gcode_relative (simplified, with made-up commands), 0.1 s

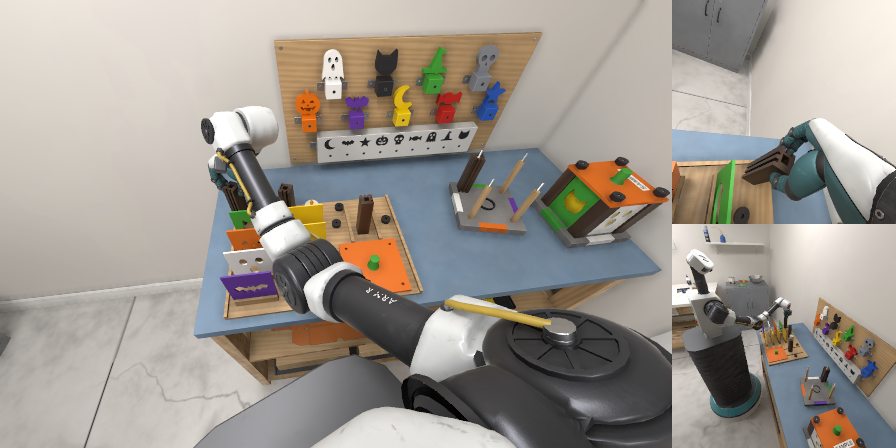R 654 -60 148, 1 0 -100, 77 63 1, 27, tips 16 25 124, 24 67 125, 6 66 125, -9 39 59, -21 39 53. Base. Head -29 49. Camera 79 -39 642, 55 -31 -77, -48 -88 2

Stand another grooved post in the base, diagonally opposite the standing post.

G91 G1 X-0.1 Y0.2 Z21.4 A0.0 B0.0 C0.0 S11.8
